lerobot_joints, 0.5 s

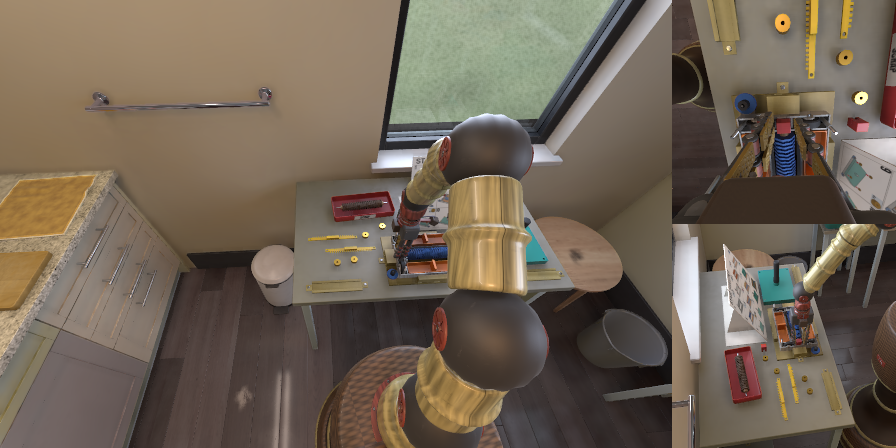R joints 22 16 40 94 0 29 -100, 511 -197 83, 1 -1 -100, 98 -21 1, 32. Torso joints 267. Base. Camera 50 169 951, 58 -16 -80, -27 -96 0
{"j1.pos": 22.3, "j2.pos": 16.4, "j3.pos": 39.9, "j4.pos": 94.0, "j5.pos": -0.3, "j6.pos": 29.0, "j7.pos": -100.0, "grip.pos": 25, "t1.pos": 267.1, "forward.pos": 0.0, "left.pos": 0.0, "turn_left.pos": 0.0}

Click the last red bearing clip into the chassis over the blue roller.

{"j1.pos": 21.0, "j2.pos": 19.5, "j3.pos": 34.3, "j4.pos": 86.8, "j5.pos": -0.3, "j6.pos": 38.9, "j7.pos": -98.8, "grip.pos": 25, "t1.pos": 267.1, "forward.pos": 0.0, "left.pos": 0.0, "turn_left.pos": 0.0}
